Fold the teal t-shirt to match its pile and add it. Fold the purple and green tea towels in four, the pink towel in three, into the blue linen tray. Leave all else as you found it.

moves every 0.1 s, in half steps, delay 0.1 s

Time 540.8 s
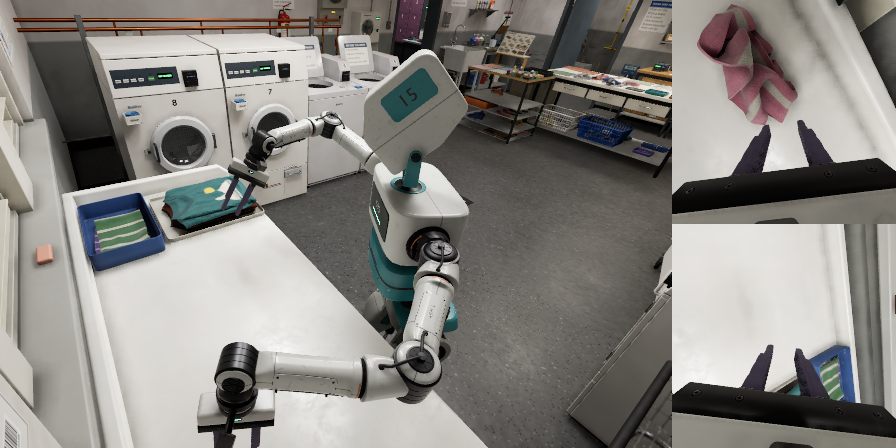C534 R418671505457584467415450483039e500616581 L465699329492599493402491480050e544642342

L501520494502468498500
L501522494502466500500
L501522496504466501500
L501522496504466501500
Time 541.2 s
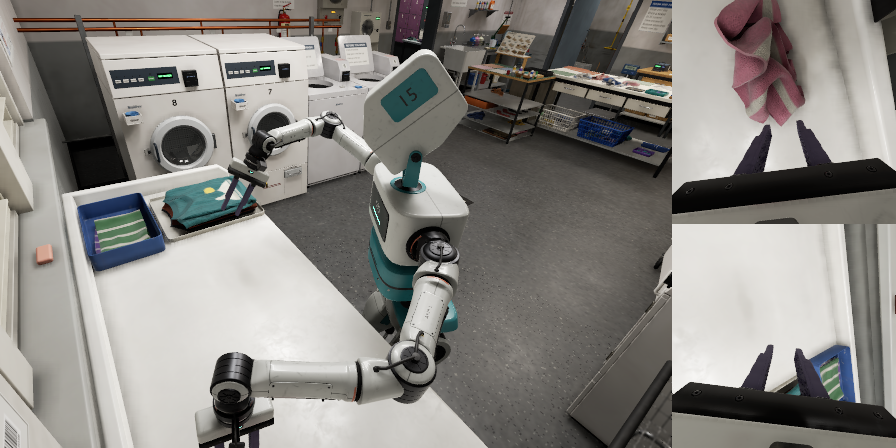C534 R418671505457584467415450483039e500616581 L465703328495600494409493459047e542644343

L500524498504468499500
L500526498504468499500
L500530498502466498500
L502534498502466500500
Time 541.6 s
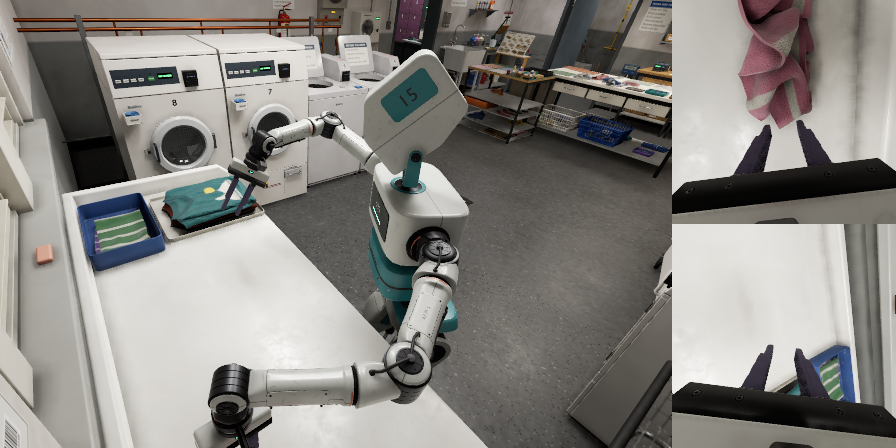C534 R418671505457584467415450483039e500616581 L465709327497600496425495434047e541646344

L502536498502468500500
L502532498502474498500
L500524500500482498500
L500512502500490500500
